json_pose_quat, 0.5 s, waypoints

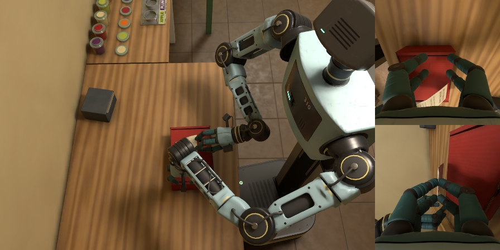R 397 -66 1027, 89 -16 -43, -42 7 -90, 0, tips 19 -4 130, 19 7 131, -19 6 130, -19 -6 130. L 475 34 992, 1 1 -100, 98 -18 1, 36, tips 18 26 132, 19 -26 131, -19 -26 131, -19 26 131. Base. Camera 515 445 2184, -7 -46 -89, -98 20 -3
{"right": {"position": [0.397, -0.066, 1.027], "rotation": [0.343, -0.544, 0.646, -0.412], "gripper": 0.000, "thumb": [0.019, -0.004, 0.130], "index": [0.019, 0.007, 0.131], "middle": [-0.019, 0.006, 0.130], "ring": [-0.019, -0.006, 0.130]}, "left": {"position": [0.475, 0.034, 0.992], "rotation": [0.001, -0.767, -0.641, -0.006], "gripper": 0.036, "thumb": [0.018, 0.026, 0.132], "index": [0.019, -0.026, 0.131], "middle": [-0.019, -0.026, 0.131], "ring": [-0.019, 0.026, 0.131]}, "base": [0.000, 0.000, 0.000]}

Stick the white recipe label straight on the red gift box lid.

{"right": {"position": [0.397, -0.067, 1.028], "thumb": [0.019, 0.004, 0.127], "index": [0.019, -0.006, 0.124], "middle": [-0.019, -0.003, 0.126], "ring": [-0.019, 0.004, 0.125]}, "left": {"index": [0.019, -0.026, 0.132]}, "base": [0.000, 0.000, 0.001]}
